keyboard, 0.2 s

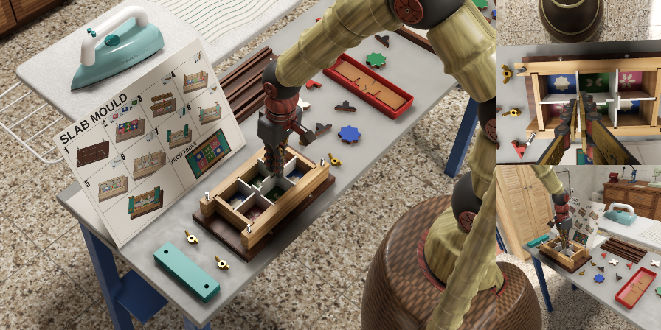R 65 1270 1004, -1 100 0, -68 0 -74, 3. Base. Camera 2207, 0 78 62, 100 0 0

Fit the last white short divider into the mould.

> a1 f5 x3
